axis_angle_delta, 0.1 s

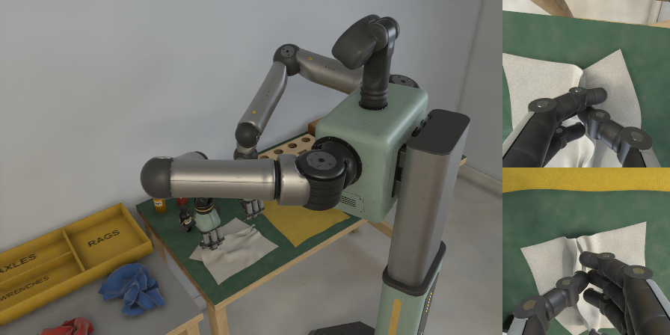R 422 55 98, 0 2 -100, -95 32 1, 0, tips 0 -6 144, 23 2 146, 0 8 148, -23 2 146. L 479 208 61, 0 1 -100, 95 -32 0, 0, tips 0 0 143, 23 11 138, 0 -15 148, -23 -7 142. Base. Camera -297 955 1083, 51 -65 -57, -81 -58 -6

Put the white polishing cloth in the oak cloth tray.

right position: 0.0 0.0 0.0; thumb: 0.0 0.1 -0.1; index: 0.0 0.1 0.0; middle: 0.0 -0.4 -0.2; ring: 0.0 0.0 0.0
left position: 0.0 0.0 -0.6; rotation: -0.55 -0.78 -0.28 0.1; gripper: 0.1; thumb: 0.0 -2.5 -1.9; index: 0.0 0.0 0.0; middle: 0.0 2.8 -1.1; ring: 0.0 0.0 0.0
